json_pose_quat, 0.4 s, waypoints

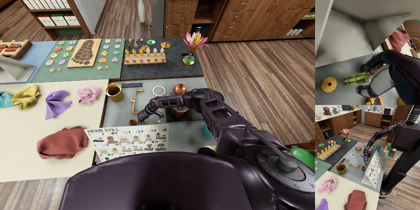R 380 73 74, 15 9 -98, -50 87 0, 37, tips 12 15 105, 19 64 106, 5 64 105, -8 34 56, -18 33 50. Base. Camera 116 -6 775, 47 -3 -88, -7 -100 0
{"arm": {"position": [0.380, 0.073, 0.074], "rotation": [0.086, -0.256, 0.963, 0.022], "gripper": 0.037, "thumb": [0.012, 0.015, 0.105], "index": [0.019, 0.064, 0.106], "middle": [0.005, 0.064, 0.105], "ring": [-0.008, 0.034, 0.056], "little": [-0.018, 0.033, 0.050]}, "base": [0.000, 0.000, 0.000]}

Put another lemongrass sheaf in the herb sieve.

{"arm": {"position": [0.380, 0.072, 0.074], "gripper": 0.018, "thumb": [0.012, 0.024, 0.105], "index": [0.019, 0.052, 0.106], "middle": [0.005, 0.055, 0.105], "little": [-0.018, 0.033, 0.049]}}
